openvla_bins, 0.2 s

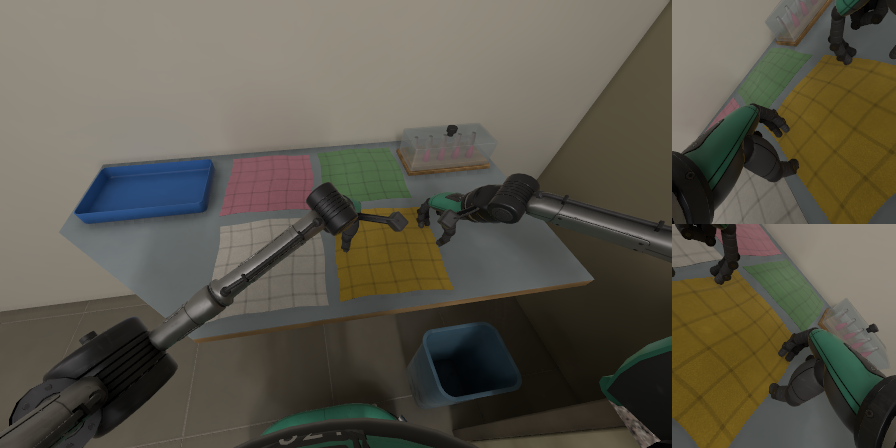R 226 18 635, 0 65 76, -38 -70 60, 46, tips 15 16 124, 24 77 125, 6 77 125, -10 40 66, -21 39 59. L 29 29 616, -1 65 76, -20 74 -64, 45, tips 15 -17 124, 24 -78 125, 6 -77 125, -10 -40 66, -21 -39 60. Base. Head -9 46. Camera 539, 1 -65 -76

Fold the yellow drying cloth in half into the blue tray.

128 128 128 128 128 128 122 128 128 128 128 128 128 128 128 128 128 128 128 128 128 128 128 128 128 128 128 128 121 128 128 128 128 128 128 128 128 128 128 128 128 128 128 128 128 128 128 128 128
